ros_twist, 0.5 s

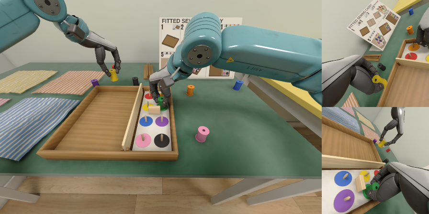R 600 2 832, 1 -2 -100, 77 64 0, 19, tips 15 28 124, 21 59 125, 4 64 125. L 710 190 893, 0 0 -100, -87 50 0, 20, tips 15 -28 125, 21 -62 125, 4 -64 125. Base. Head 0 42. Camera 302 0 1070, 74 0 -67, 0 -100 0

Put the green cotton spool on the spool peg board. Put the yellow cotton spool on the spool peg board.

right_twist: {linear: {x: 0.000, y: 0.000, z: 0.000}, angular: {x: 0.00, y: 0.00, z: 0.00}}
right_gripper: {position: 0.021}
right_thumb: {thumb_x: -0.001, thumb_y: -0.026, thumb_z: 0.007}
right_index: {index_x: 0.001, index_y: 0.019, index_z: 0.006}
right_middle: {middle_x: -0.001, middle_y: 0.013, middle_z: 0.003}
left_twist: {linear: {x: 0.000, y: 0.000, z: 0.000}, angular: {x: 0.00, y: 0.00, z: 0.00}}
left_gripper: {position: 0.005}
left_thumb: {thumb_x: 0.000, thumb_y: 0.000, thumb_z: 0.000}
left_index: {index_x: 0.000, index_y: 0.000, index_z: 0.000}
left_middle: {middle_x: 0.000, middle_y: 0.000, middle_z: 0.000}
cmd_vel: {linear: {x: 0.000, y: 0.000}, angular: {z: 0.000}}
head: {pan: 0.00, tilt: 0.00}
